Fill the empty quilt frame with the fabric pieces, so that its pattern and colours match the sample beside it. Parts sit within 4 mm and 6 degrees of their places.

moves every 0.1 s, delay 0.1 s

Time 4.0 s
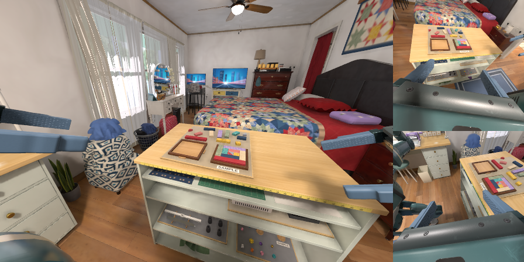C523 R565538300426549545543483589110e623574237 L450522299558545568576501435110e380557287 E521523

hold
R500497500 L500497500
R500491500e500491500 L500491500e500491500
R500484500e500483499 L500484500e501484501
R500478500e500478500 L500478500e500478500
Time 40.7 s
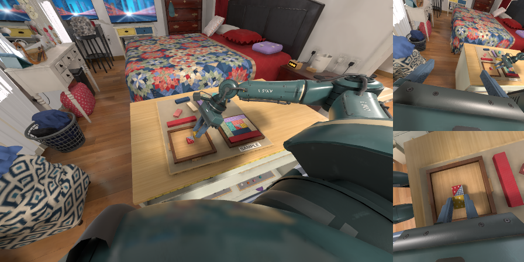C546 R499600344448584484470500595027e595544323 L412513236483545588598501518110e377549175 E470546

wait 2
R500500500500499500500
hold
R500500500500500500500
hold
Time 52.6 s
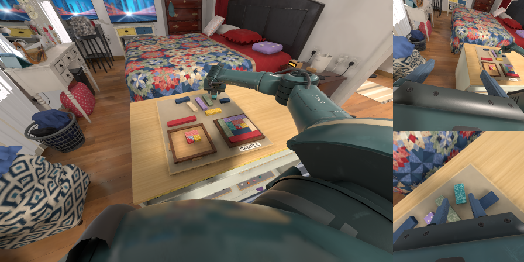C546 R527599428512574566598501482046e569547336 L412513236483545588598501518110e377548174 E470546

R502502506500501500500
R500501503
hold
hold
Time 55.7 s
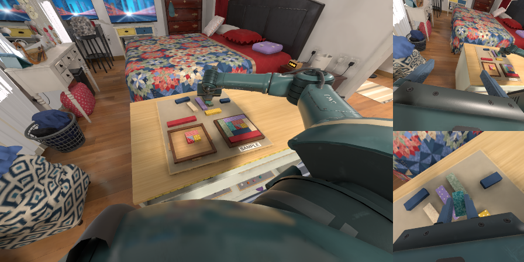C546 R514595407502574567600501496027e577545334 L412513236483545588598501518110e377548175 E470546

R476500451499491500500
R475501451500491500500
R475501450500491500500e495499502
R475501451499492500500
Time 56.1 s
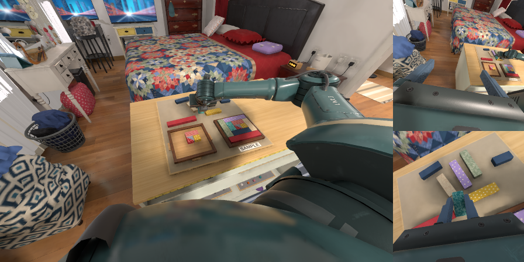C546 R503596385493574567600500510027e580546332 L412513236483545588598501518110e377548175 E470546

R476500451499492500500
R476501451500492500500
R476502453500493500500
R478503456500493500500
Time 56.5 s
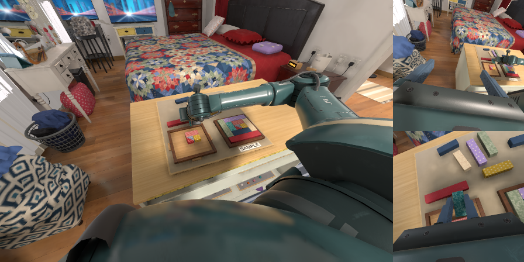C546 R492596363485574566598500522027e575547334 L412513236483545588598501518110e377549175 E470546

R483505466499495500500e480504506
R489506477499497500500
R493505487
R496503493
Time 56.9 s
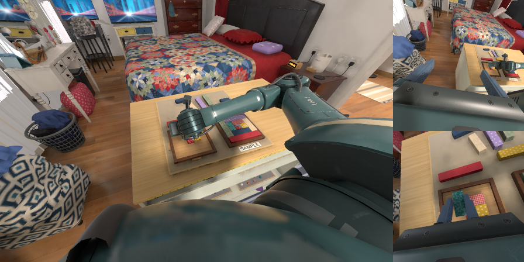C546 R485597347480574564596501530027e566549337 L412513236483545588598501518110e377548174 E470546

R498501497
hold
hold
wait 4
R499503500
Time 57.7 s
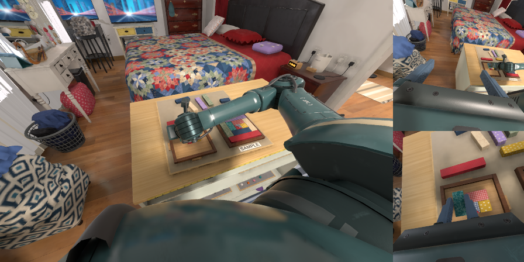C546 R484598345480574564595501530027e564550337 L412513236483545588598501518110e377548174 E470546

R499506499
R499509499
R500509500
R501508500
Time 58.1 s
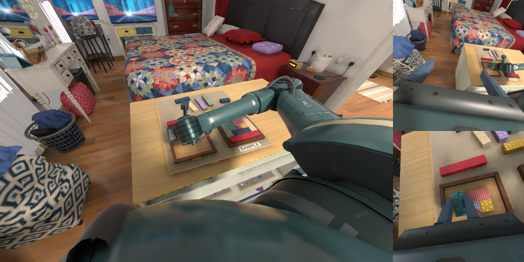C546 R483601345480574564595500530027e564551337 L412513236483545588598501518110e377548174 E470546

R502505501
R502503501
R501502500500500500512
R500502500
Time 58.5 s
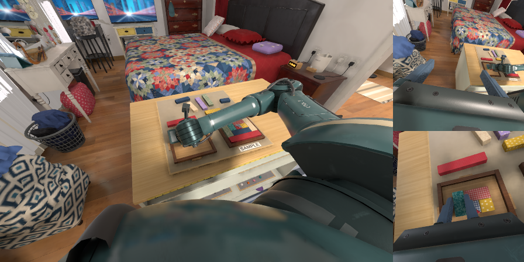C546 R484603346480574564595501530027e564552337 L412513236483545588598501518110e377548174 E470546

R500501500
hold
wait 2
R500491505
R499484512501499500540
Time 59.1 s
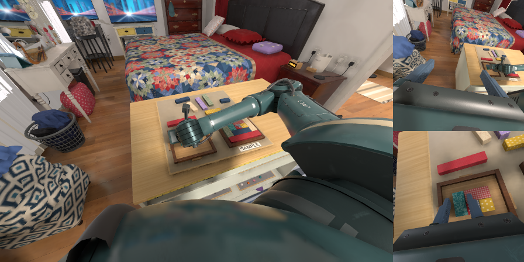C546 R484604345480574564595501530039e565553337 L412513236483545588598501518110e377548174 E470546

R498486526501498500540
R498492539500497500540e511489498
R497496548500497500540e510488499
R496499551500497500540
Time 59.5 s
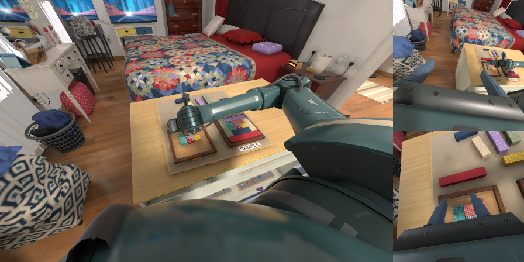C546 R483598357478574564595500532060e568548336 L412513236483545588598501518110e377548175 E470546

R497500552500496500537
R497500552500496501500
R497499552500496501500
R496500552500496500500
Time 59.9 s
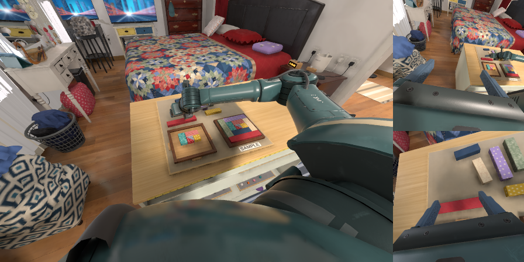C546 R482598380475574562593501537096e569546336 L412513236483545588598501518110e377548174 E470546

R496500552500496500500e486496504
R496501552500496500500
R496502551501497500500
R496504547501497500500
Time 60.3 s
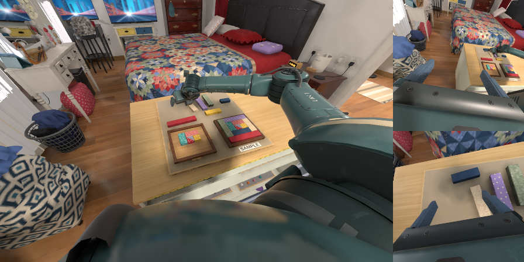C546 R480598403471574560590501543106e563546338 L412513236483545588598501518110e377548175 E470546

R497506537
R498507525500499500500
R498505514
R499503506
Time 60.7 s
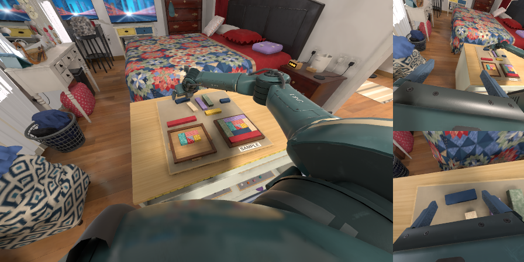C546 R479600420469574560589501545106e553548339 L412513236483545588598501518110e377548175 E470546

hold
R500501501
hold
hold
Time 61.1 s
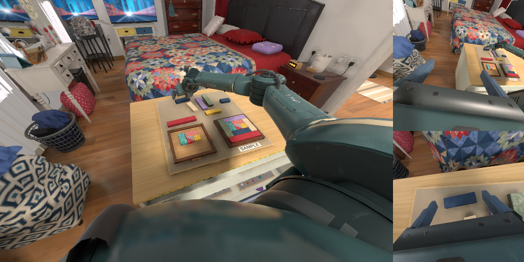C546 R479601422469574560589501546106e551548339 L412513236483545588598501518110e377548175 E470546

hold
R498505503
R496510507500499500500
R496512506
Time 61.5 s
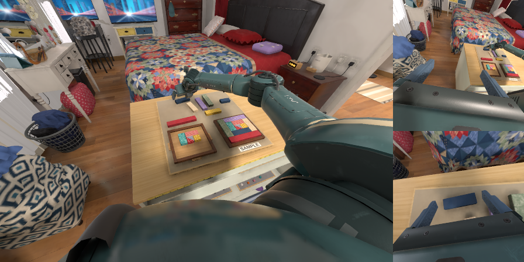C546 R479602423469574560589501546106e550549339 L412513236483545588598501518110e377548175 E470546

R498511504
R499509502
R500507500
R500503500
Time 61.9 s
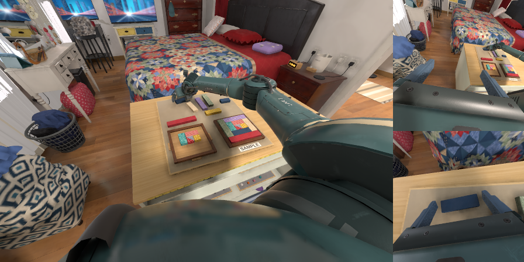C546 R478607424469574559589501546106e546551339 L412513236483545588598501518110e377548175 E470546

hold
hold
R500500500500500500460
R500500500500500500460
R500500500500500500460
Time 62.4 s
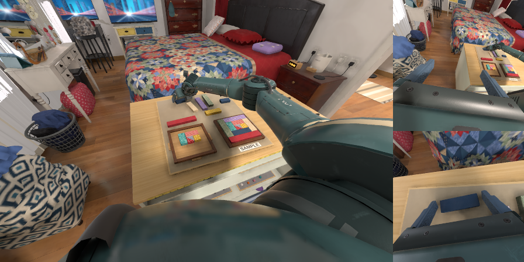C546 R478607424469574559589501546100e546552339 L412513236483545588598501518110e377548175 E470546

R500500500500500500460
R500500500500500500490
R500500500500500500490
R500500500500500500490
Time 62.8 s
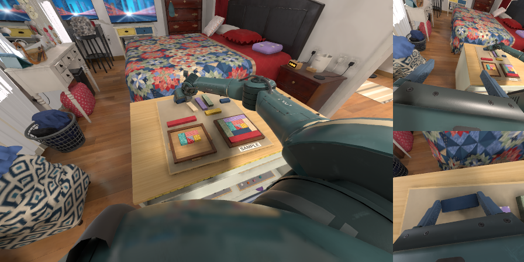C546 R478607424469574559589501546085e546552339 L412513236483545588598501518110e377548175 E470546

R500500500500500500490
R500500500500500500490
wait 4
R500490499
R500481497
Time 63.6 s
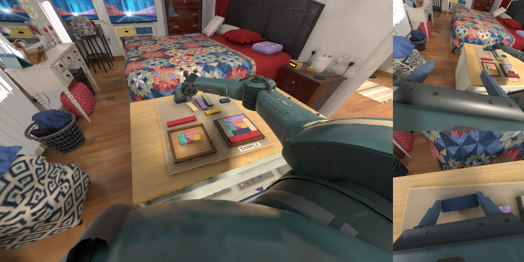C546 R478607424469574559589501546083e546552339 L412513236483545588598501518110e377548175 E470546

R503477486500501500500
R506480472500502500500
R509487461500502500500
R509494454500502500500e533490496
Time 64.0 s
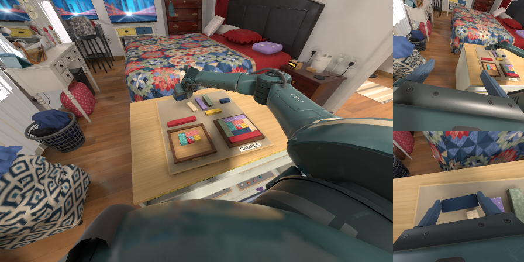C546 R479598416470574560590500545083e554547339 L412513236483545588598501518110e377548175 E470546

R509499451499503500500
R510501451499503500500
R510501451499503500500
R509500451499503500500
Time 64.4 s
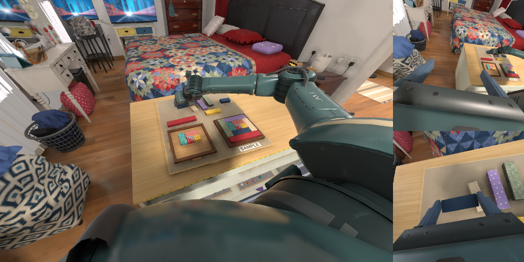C546 R484597394472574561591501541083e568545337 L412513236483545588598501518110e377548174 E470546

R509500451500503499500
R510501451500503499500
R510501452499503500500e509501496
R509501452499503500500e505498498
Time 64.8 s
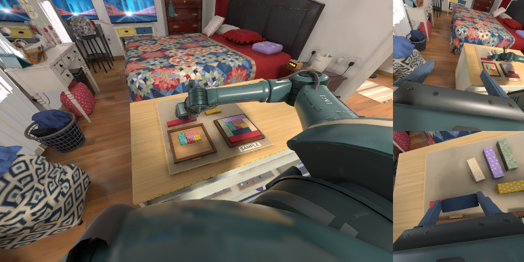C546 R488596373475574563593500537083e575546334 L412513236483545588598501518110e377548174 E470546

R509501451500503500500
R510501451500503500500
R510503453499503499500
R508505457499503499500
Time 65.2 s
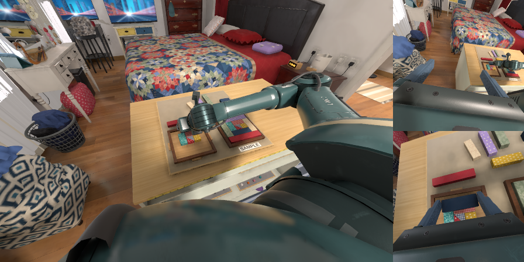C546 R492597351477574564595501533083e577547334 L412513236483545588598501518110e377549175 E470546

R506506466
R504507477e493505502
R502505487e495501502
R501503493
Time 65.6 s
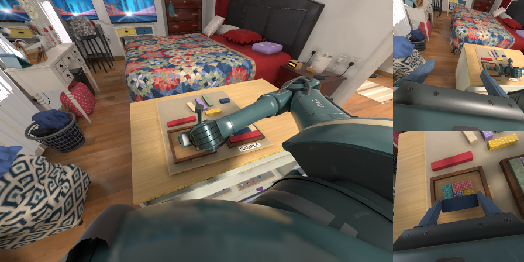C546 R494599338479574564595500531083e574550334 L412513236483545588598501518110e377549175 E470546

hold
R501501499
hold
hold
hold
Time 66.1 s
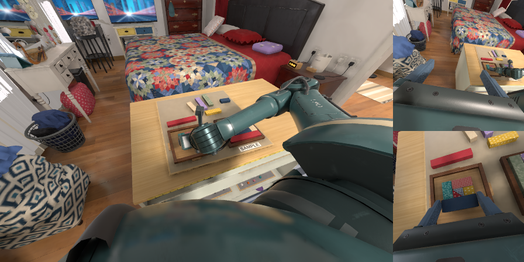C546 R495600337479574564595500531083e573550335 L412513236483545588598501518110e377548175 E470546

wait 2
R500503499500501500500
R500506498
R500508499
R500510500
R499510500
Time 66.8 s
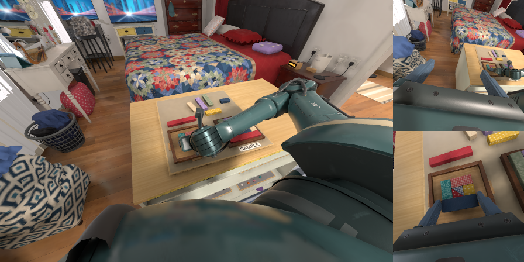C546 R495602337480574564595500530083e572551335 L412513236483545588598501518110e377548175 E470546

R499508501
R499505502
R500503501500500501516
hold
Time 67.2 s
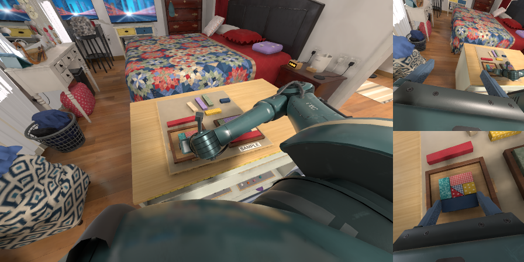C546 R494606337480574564595500530083e572553334 L412513236483545588598501518110e377548175 E470546

R500500500500500500500
hold
hold
hold
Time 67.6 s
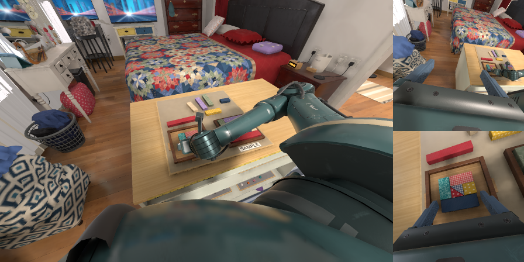C546 R494606337479574564595501530099e572553334 L412513236483545588598501518110e377548175 E470546

R500491501
R500483505500499500460
R500482518499498499460
R500486532498497499460
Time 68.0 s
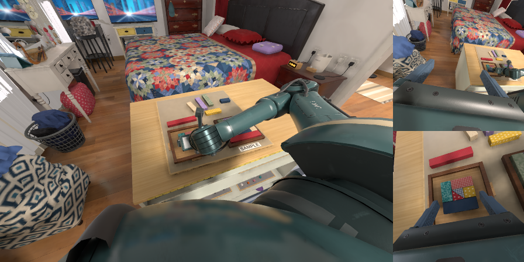C546 R494601339479574564595501531091e573552334 L412513236483545588598501518110e377548175 E470546

R499492542497496499460
R499497546497496499500e515488495
R499500548497495499500e511490496
R500501548497495499500e506492498
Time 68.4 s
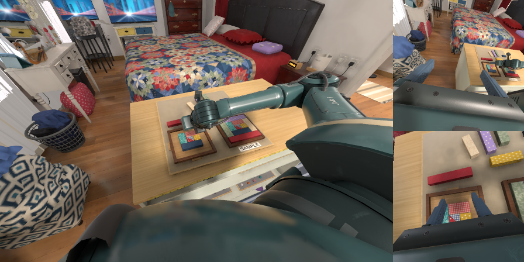C546 R494598358477577559593500536055e580546332 L412513236483545588598501518110e377549175 E470546

R500501547497495499500
R500500548497495499500
R499500548497495498500
R499501547497495498500
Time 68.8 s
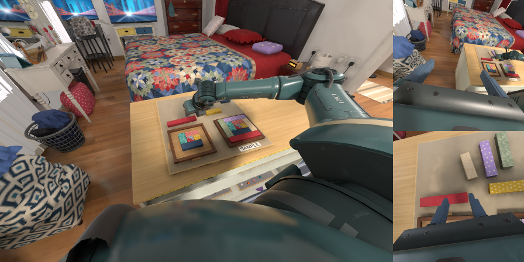C546 R494598380474581553590501543047e581543332 L412513236483545588598501518110e377548174 E470546

R499502545498495499500
R500503542499496499500
R500506533499497499500
R500507522499498499500
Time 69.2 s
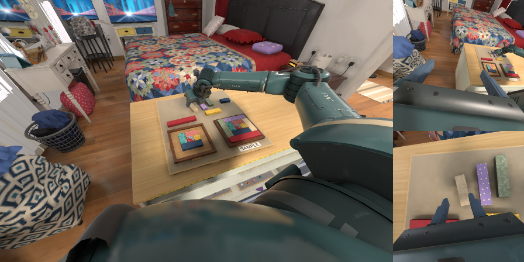C546 R494599399472583548587501549047e574543335 L412513236483545588598501518110e377548174 E470546

R500505513
R500502506
R500501502
Re500497500
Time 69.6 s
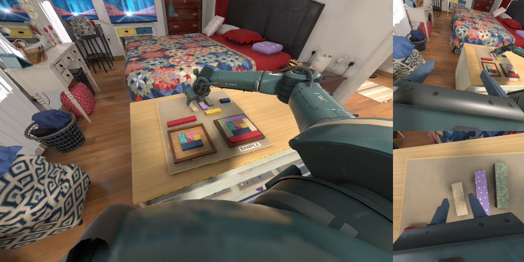C546 R494601404472583547586500550047e571544336 L412513236483545588598501518110e377548174 E470546

hold
hold
hold
R498506504
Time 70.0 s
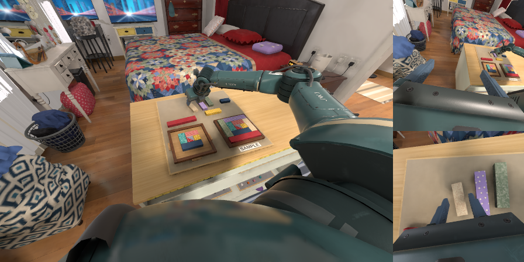C546 R494601404472583547586500550047e570544336 L412513236483545588598501518110e377549175 E470546

R495512508
R496513506
R499511502
hold
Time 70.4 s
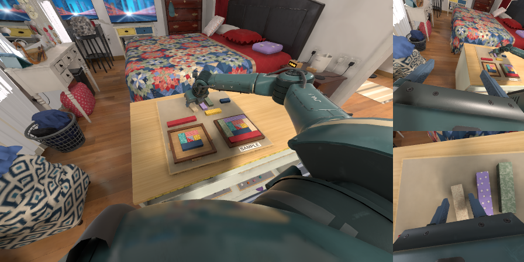C546 R492606406472584547586500550047e568546337 L412513236483545588598501518110e377548175 E470546

hold
R499500500
R500500500500499500460
R500500500500499500460
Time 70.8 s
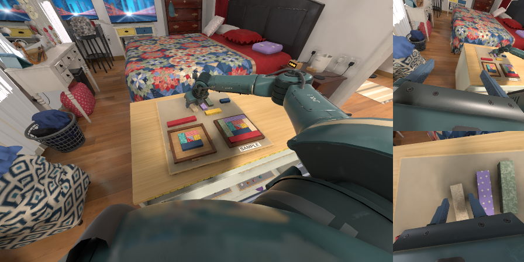C546 R492607406472583547586500550046e567546337 L412513236483545588598501518110e377548175 E470546

R500500500500500500460
R500500500500500500467
hold
hold
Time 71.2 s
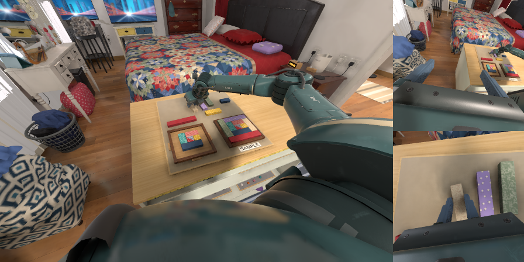C546 R492607406472583547586500551027e567546337 L412513236483545588598501518110e377548175 E470546

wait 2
R500490499500501500500
R501480496
R504477484500502500500
R508481470500504500500
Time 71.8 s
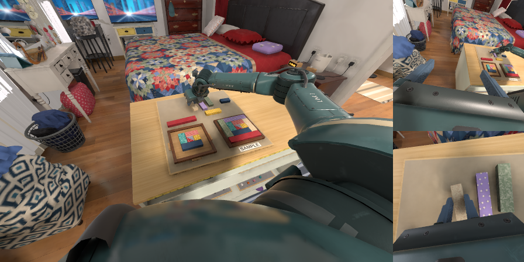C546 R492602406472583548586500550027e568545337 L412513236483545588598501518110e377548175 E470546

R511487459500505500500
R512494453499505500500e525494490
R512498450499506500500e522495490
R513500450499506500500e519499490
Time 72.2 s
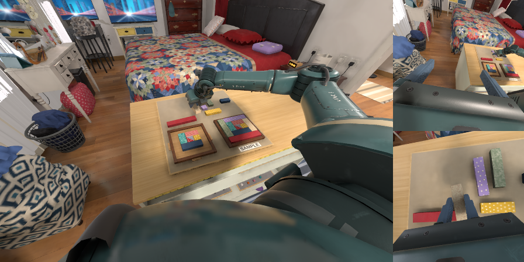C546 R497596389475583549590501544027e579541333 L412513236483545588598501518110e377548175 E470546

R513501450500506500500e518500490
R513501450500506500500e515500491
R512503451499505499500
R511504455499505499500
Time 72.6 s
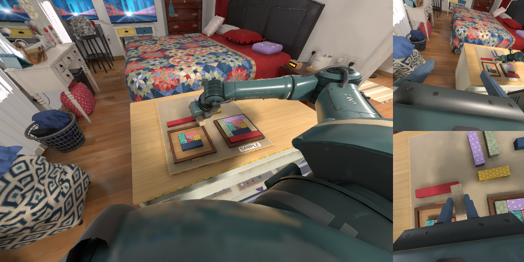C546 R503596367480583552593501536027e588542329 L412513236483545588598501518110e377549175 E470546

R509506465
R506506476499502500500
R503505486
R501504493500501500500
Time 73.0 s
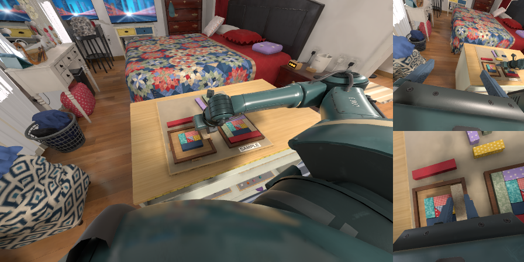C546 R506599351483584552595501531027e590543327 L412514236483545588598501518110e377549175 E470546

R501502497
hold
hold
hold
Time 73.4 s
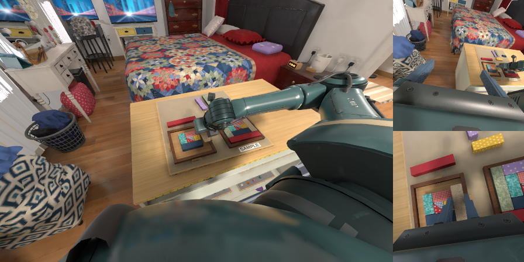C546 R507600349483584552595501530027e590544327 L412514236483545588598501518110e377549175 E470546

R500500500
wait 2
R500503499
R501506499
R501507500
R500506500
R498504499
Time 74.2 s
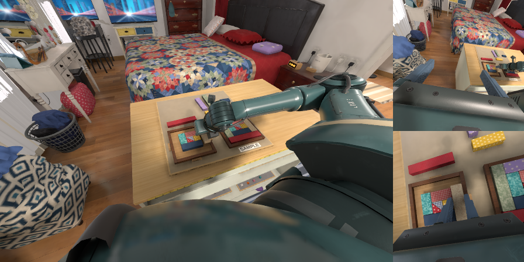C546 R507602349483584552595500530027e590544327 L412514236483545588598501518110e377549175 E470546

R497503499
R498503500
R500503500
R500503500
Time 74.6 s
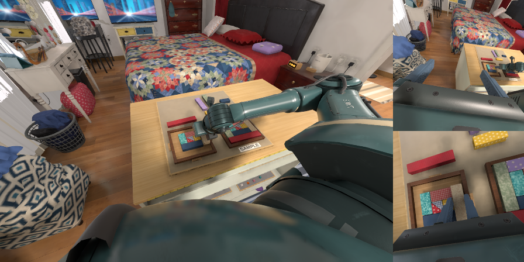C546 R506603349483584552595500530027e589545327 L412514236483545588598501518110e377549175 E470546

R500504500
hold
R500501500500500500512
hold
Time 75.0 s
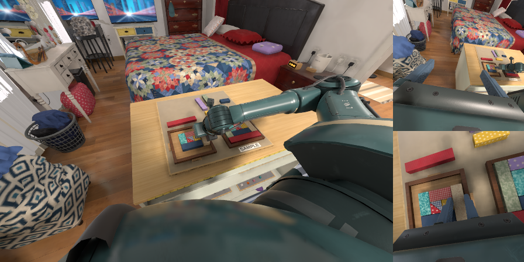C546 R506605349483584552595500530027e589546327 L412514236483545588598501518110e377549175 E470546

hold
hold
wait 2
R500492504
R500485510501499500503
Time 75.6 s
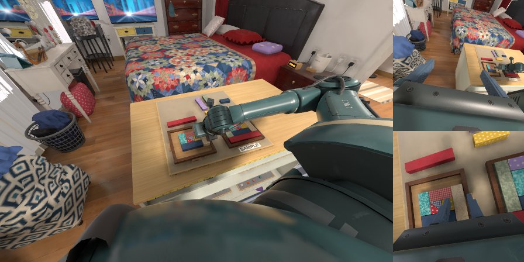C546 R506605349483584552595500530039e589546327 L412514236483545588598501518110e377549175 E470546

R501486523502499501500
R501491536502499501500e505492498
R501496545503498501500
R501498548504497501500
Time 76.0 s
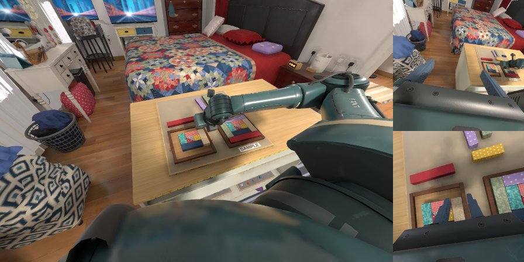C546 R507599359482582554595501531039e591543326 L412513236483545588598501518110e377549175 E470546

R502499549504497501500
R501500550504498502500
R501500550504498502500
R502501549504498501500e491500506
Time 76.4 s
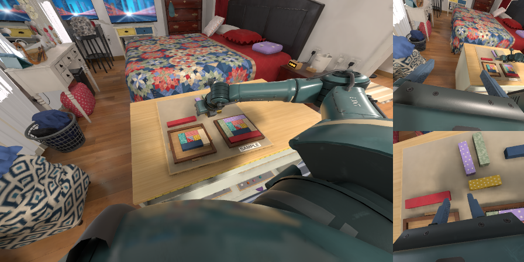C546 R507598380478579558594501535042e590543327 L412513236483545588598501518110e377549175 E470546

R501502547504498501500e489499507
R501503544504498502500e488501507
R501505535
R501507524501499500500
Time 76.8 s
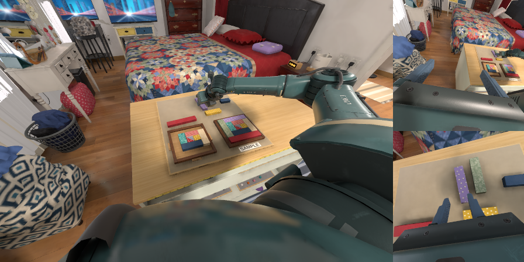C546 R508599402474575561593501538042e585543330 L412513236483545588598501518110e377549175 E470546

R500505513501499500500
R499502506
hold
hold
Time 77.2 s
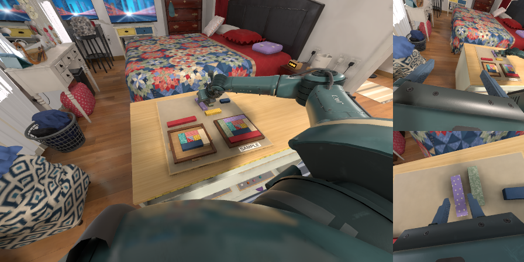C546 R508601409474574562592501539042e582544332 L412513236483545588598501518110e377549175 E470546

hold
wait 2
R497504507
R495507513
R493508514
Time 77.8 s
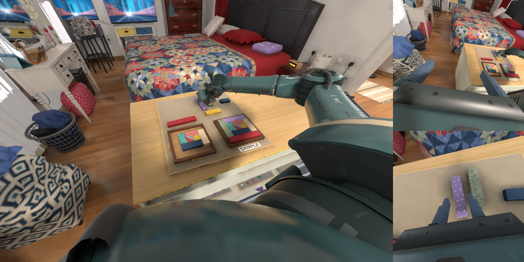C546 R508602410474574562592501539042e581544332 L412513236483545588598501518110e377549175 E470546

R494508512
R496508507
R499508502
hold
